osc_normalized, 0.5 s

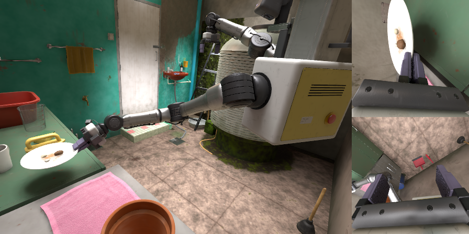R 593 72 520, 0 0 -100, 0 -100 0, 94. L 244 800 105, -34 82 -45, 18 -42 -89, 3. Base. Camera -454 614 497, 89 -30 -35, -29 -95 7

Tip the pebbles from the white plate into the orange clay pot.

[0.000, 0.000, 0.000, 0.000, 0.000, 0.000, -1.00, -0.327, -0.424, 0.332, 0.025, 0.013, 0.457, 1.00, 0.000, 0.000, 0.000]
